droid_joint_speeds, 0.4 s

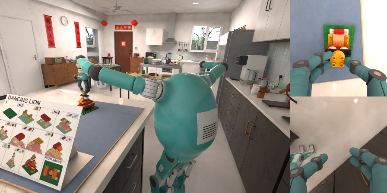R joints 78 105 -76 70 -72 88 -104, 362 -661 121, -1 -1 -100, -4 -100 1, 45, tips 0 -32 146, 12 30 146, -12 31 147. L joints 97 72 -76 51 -82 99 28, 546 490 162, -1 0 -100, 88 47 -1, 22, tips 0 20 144, 12 -19 146, -12 -19 146. Torso joints 477. Base. Camera -647 714 502, 79 -52 -31, -54 -84 4

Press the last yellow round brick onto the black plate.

[0.00, 0.00, 0.00, 0.00, 0.00, 0.00, 0.00, 0.64, 0.000, 0.000, 0.000, 0.000, 0.000, 0.000, 0.000, 0.000, 0.000, -0.01, 0.01, 0.00, 0.02, 0.00, -0.01, 0.01, 0.94, 0.000, 0.000, 0.000, 0.000, 0.000, 0.000, 0.000, 0.000, 0.000, 0.000, 0.000, 0.000, 0.000]
